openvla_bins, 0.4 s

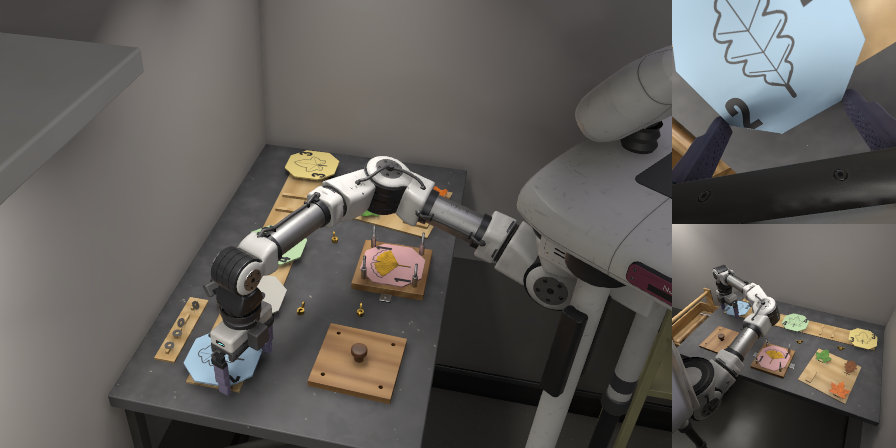R -161 254 1267, -1 80 60, 55 -50 67, 107. Base. Camera 987, 1 -80 -60

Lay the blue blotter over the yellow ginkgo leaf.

133 93 106 128 128 128 224 128 128 128
